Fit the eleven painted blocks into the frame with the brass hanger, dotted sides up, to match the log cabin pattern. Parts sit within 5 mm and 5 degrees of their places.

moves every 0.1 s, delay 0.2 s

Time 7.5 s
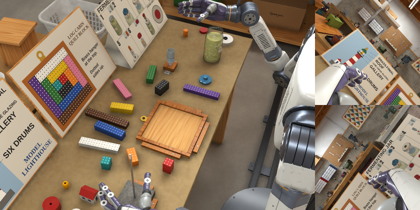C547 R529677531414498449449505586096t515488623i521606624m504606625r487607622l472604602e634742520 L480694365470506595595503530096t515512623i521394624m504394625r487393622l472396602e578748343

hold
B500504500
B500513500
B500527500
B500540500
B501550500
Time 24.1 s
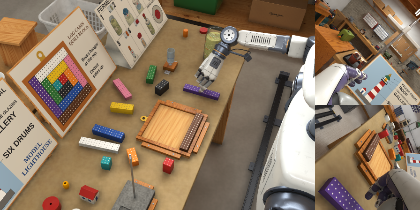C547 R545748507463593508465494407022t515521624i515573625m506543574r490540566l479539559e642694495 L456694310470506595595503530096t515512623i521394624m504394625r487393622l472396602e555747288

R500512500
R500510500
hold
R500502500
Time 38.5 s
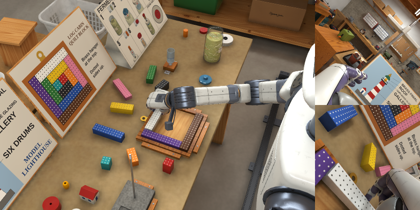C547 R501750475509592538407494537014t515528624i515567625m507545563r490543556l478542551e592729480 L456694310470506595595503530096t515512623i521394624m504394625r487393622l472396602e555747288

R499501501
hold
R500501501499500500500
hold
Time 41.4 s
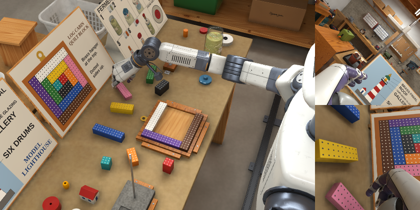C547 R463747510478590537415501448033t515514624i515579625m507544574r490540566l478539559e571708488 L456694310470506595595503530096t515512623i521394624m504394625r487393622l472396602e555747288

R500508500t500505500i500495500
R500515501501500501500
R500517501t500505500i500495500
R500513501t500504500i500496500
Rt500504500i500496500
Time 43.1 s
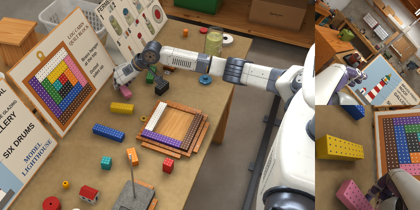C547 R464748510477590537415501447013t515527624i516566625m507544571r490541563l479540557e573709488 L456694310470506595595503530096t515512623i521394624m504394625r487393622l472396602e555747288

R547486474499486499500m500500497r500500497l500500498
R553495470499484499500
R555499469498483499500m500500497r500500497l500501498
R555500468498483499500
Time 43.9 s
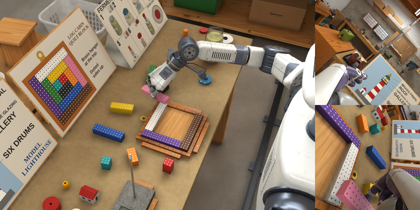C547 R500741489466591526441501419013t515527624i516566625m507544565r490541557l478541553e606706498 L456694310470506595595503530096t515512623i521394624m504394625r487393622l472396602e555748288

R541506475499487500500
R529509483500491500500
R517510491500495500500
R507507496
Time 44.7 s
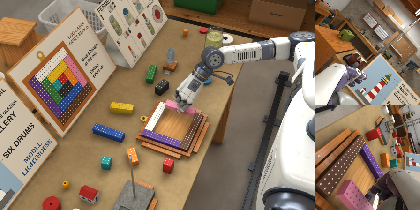C547 R522744476461590518460501408014t515527624i516566625m507545563r490542556l478542551e628693501 L456694310470506595595503530096t515512623i521394624m504394625r487393622l472396602e554748288

R500504502498500502500
R501505502498500502500
R501505501
R500506500
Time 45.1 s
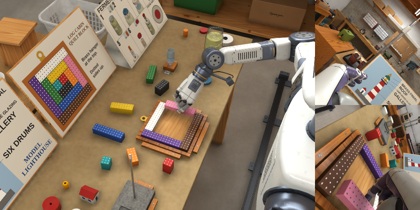C547 R522746477459590516460498408014t515527624i516566625m507545563r490542556l478542551e629693500 L456694310470506595595503530096t515512623i521394624m504394625r487393622l472396602e554748288

R499508499
R500509500
R500508501
R501506501
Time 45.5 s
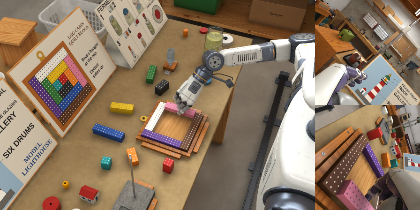C547 R522748477459590515460497408014t515527624i516566625m507545563r490542556l478542551e629694500 L456694310470506595595503530096t515512623i521394624m504394625r487393622l472396602e554748288

R501504501
R501502501
R500501501
R500501501
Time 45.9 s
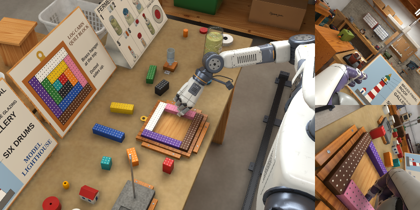C547 R522750477459590515460497408014t515528624i516567625m507545563r490542556l478542551e629695500 L456694310470506595595503530096t515512623i521394624m504394625r487393622l472396602e554748288

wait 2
Rt501506499i501493498
Rt500499500i500499500
Rt500498500i500502500
R500499501t500496500i500504500
R499494500t500489500i500510500m500499503r500499502l500499501
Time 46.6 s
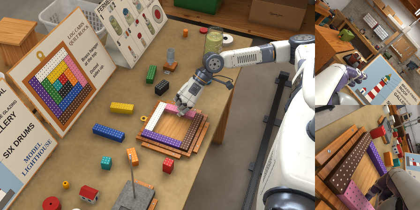C547 R522750477459590516460498408015t515527624i516568625m507545563r490542556l478542551e629695500 L456694310470506595595503530096t515512623i521394624m504394625r487393622l472396602e554748288

R495486499t501487500i500511500m500499506r501497503l501498505
R484478494500500499500t501491500i500507500m500498507r500499506l500499503
R471476489m499499507l501498504
R456483484m499500505r500500504l501498503
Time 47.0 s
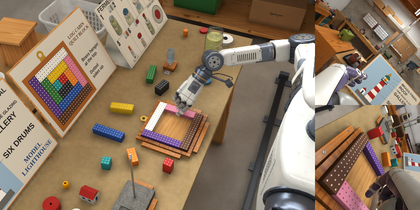C547 R520745477459590516460498408032t515515624i516579625m507544568r490540559l478540555e627696500 L456694310470506595595503530096t515512623i521394624m504394625r487393622l472396602e554748288

R446492481r500500502
R441497478500499499500r500500502l500500502
R440498477501499499500m500500501r500500502
R440499477r500500502l500500501
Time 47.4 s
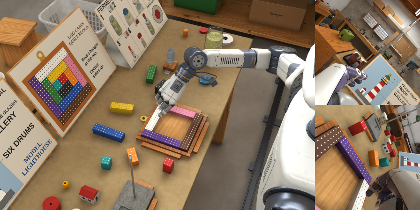C547 R503741470460590515460498408033t515514624i516579625m506544573r490540563l479538557e612706498 L456694310470506595595503530096t515512623i521394624m504394625r487393622l472396602e554748288

R441500478501500500500r500500502l500500501
R442500479i499500500
R443501479501500500500
R447503480501500500500
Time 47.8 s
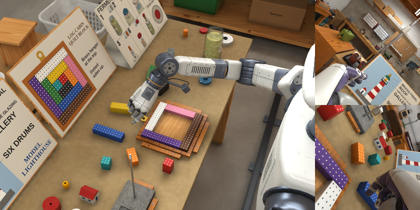C547 R476741460461591516461499408033t515514624i515579625m506543574r490540566l478539559e579714488 L456694310470506595595503530096t515512623i521394624m504394625r487393622l472396602e554748288

R453505482
R468508488
R482510494
R493508499
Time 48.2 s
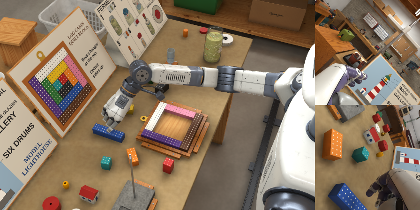C547 R458742453462591516462500408033t515514624i515579625m506543574r490540566l478539559e563712480 L456694310470506595595503530096t515512623i521394624m504394625r487393622l472396602e554748288

R498503500500500500500
R500501501
hold
hold
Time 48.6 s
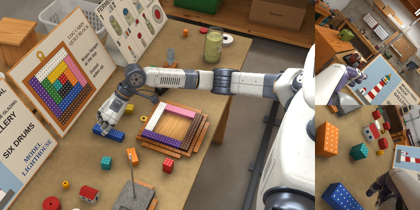C547 R455744452462591516462501408033t515514624i515579625m506543574r490540566l478539559e559712477 L456694310470506595595503530096t515512623i521394624m504394625r487393622l472396602e554748288

hold
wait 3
R500508501t499505501i500495500
R500516501
R500517500500500501500i500495500
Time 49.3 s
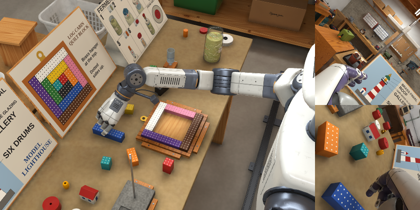C547 R455745452462591516462500408032t515515624i515578625m506543574r490540566l478539559e559713477 L456694310470506595595503530096t515512623i521394624m504394625r487393622l472396602e554748288

R500513500t500504500i500495500
R500507500t500505500i500495500
Ri500495500
Rt500505500i500495500
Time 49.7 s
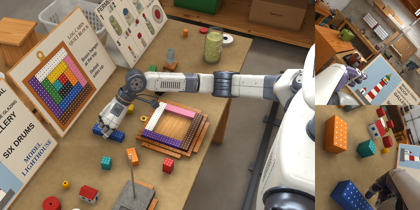C547 R455751452461591516461500408023t515521625i515572625m506543574r490540566l478539559e560715476 L456694310470506595595503530096t515512623i521394624m504394625r487393622l472396602e554748288

Rt500505500i500495500
Rt500506500i500494500
Rt500506500i500494500
Rt500504499i500496499
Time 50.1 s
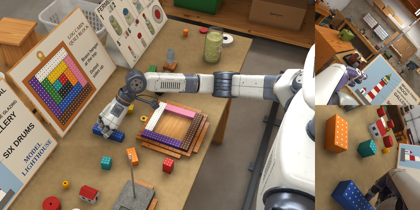C547 R455751452461590516462500408015t515526625i515568626m506543574r490540566l478539559e560715476 L456694310470506595595503530096t515512623i521394624m504394625r487393622l472396602e554748288

R500499500t501509497i501491497m500500498r500501498l501501499
R500493500500501500500t501514495i502486495m500500497r500500497l501501497
R502484500500502499500t501515496i502486496
R511473501499507498500t501515496i502486496m500500497r500500497
R521468501497514497500m500500497r500500497l500500498
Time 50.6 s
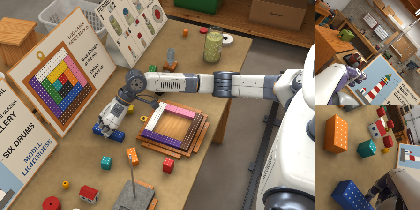C547 R455749452461591517461500408013t515527624i515566625m506544572r490540564l479540557e560714476 L456694310470506595595503530096t515512623i521394624m504394625r487393622l472396602e554748288

R535475501495523496500m500500497l500500498
R545486501494530496500m500500497r500500497l500501498
R550495501495534496500
R550498501496535496500m500500497r500501497l500501498
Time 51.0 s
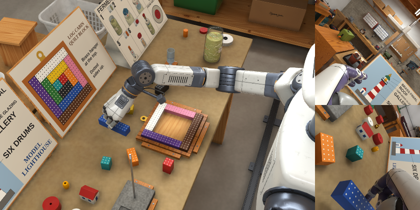C547 R466739453470593521440499420013t515527624i515566625m506544568r490540561l479540555e571715483 L456694310470506595595503530096t515512623i521394624m504394625r487393622l472396602e554748288

R550500500498535496500
R550500500499535496500m500500497r500501498l500501498
R550501501501535497500
R550501501503535497500
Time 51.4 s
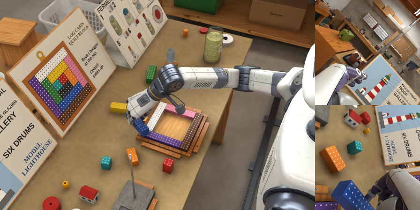C547 R484738454484595527413499452013t515527624i515566625m506544565r490541558l478541553e582718487 L456694310470506595595503530096t515512623i521394624m504394625r487393622l472396602e554748288

R550501501505535498500m500501499r499501499l500500499
R549501501506535498500
R545503501506532498500
R540506501507528498500
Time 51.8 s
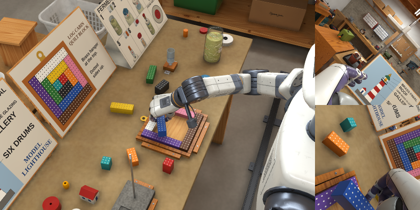C547 R505738455501594533400502498013t515527624i515566625m506544563r490541557l478542552e590722486 L456694310470506595595503530096t515512623i521394624m504394625r487393622l472396602e554748288

R528510500506519499500e501507493
R516511500504511499500r500501499e501500500
R506508500502505498500e499497502
hold
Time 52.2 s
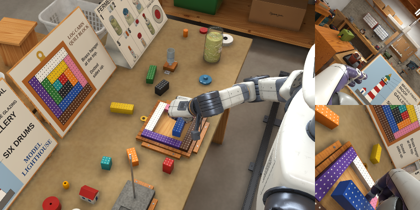C547 R523740455515591538407500537014t515527624i515566625m506545563r490542557l478542551e593726483 L456694310470506595595503530096t515512623i521394624m504394625r487393622l472396602e554748288

R500501500
hold
hold
R500501499
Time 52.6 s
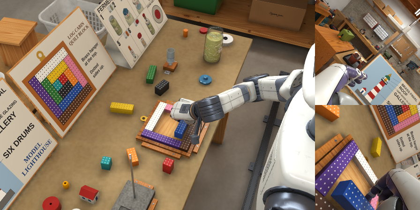C547 R524742456518591539408501540014t515527624i515566625m506545563r490543556l478542551e592726483 L456694310470506595595503530096t515512623i521394624m504394625r487393622l472396602e555747288

R500503499501500501500
R501504499
R501505500
R500506500
R500508500
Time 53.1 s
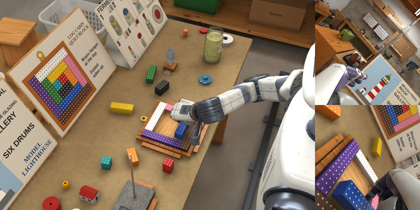C547 R524743455517590539408500540014t515527624i515566625m506545563r490543556l478542551e593726483 L456694310470506595595503530096t515512623i521394624m504394625r487393622l472396602e555747288

R500509500
R500509500
R501506499
R502504499
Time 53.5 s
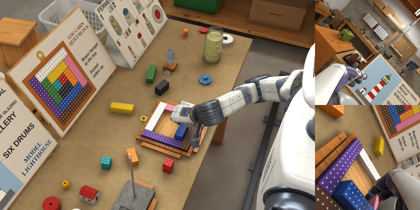C547 R524746455517590539408500540014t515527624i515566625m506545563r490543556l478542551e595727482 L456694310470506595595503530096t515512623i521394624m504394625r487393622l472396602e555747288

hold
R501501499
hold
hold
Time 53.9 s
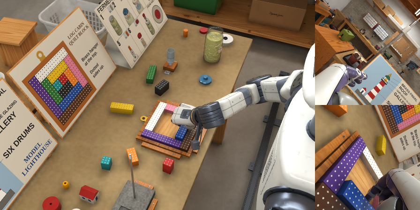C547 R524748455517590539408500540014t515527624i515566625m506545563r490543556l478542551e596727482 L456694310470506595595503530096t515512623i521394624m504394625r487393622l472396602e555747288

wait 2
Rt501511497i501489497
R500500500499500500500t500504499i500496499
Rt500499500i500501500
R500499500t500497500i500503500
R500494502t500495500i500505500
R498488506t501487500i501512500m500499505r500498504l501499504
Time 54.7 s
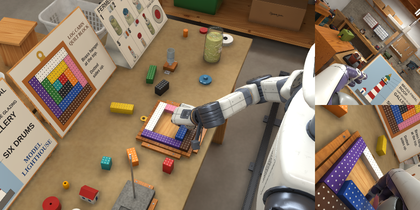C547 R524748455517591538408500540015t514526624i515567625m506545563r490543556l478542551e596727482 L456694310470506595595503530096t515512623i521394624m504394625r487393622l472396602e555747288

R493483518500498501500t500489500i500510500m500500506r500499504l500499503
R488483531500497501500t500493500m500501507r500498507l501498506
R483487546500496501500t500498500m500500506l500500503
R480495552500495501500m500499505r500500504l500500503
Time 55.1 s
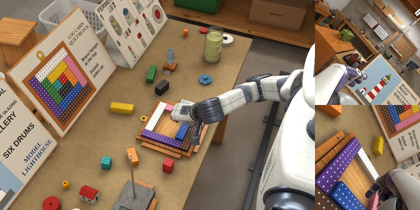C547 R522743460516591539408500538032t515515624i515579625m506544568r490541559l478541554e596723486 L456694310470506595595503530096t515512623i521394624m504394625r487393622l472396602e555747288

R478498557501494502500r500500502l500500502
R477499558501494502500m500500502r500500502e516476518
R477500558500495502500
R478500557500495502500r500500502l501500501
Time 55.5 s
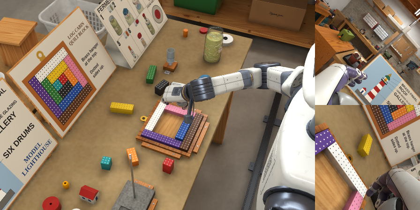C547 R514741481512591540405498532033t515514624i515580625m506543573r490541564l478540558e603714493 L456694310470506595595503530096t515512623i521394624m504394625r487393622l472396602e555747288

R478500557501494502500
R478500557501494502500
R478501558501494502500l500499501
R478501556501494502500
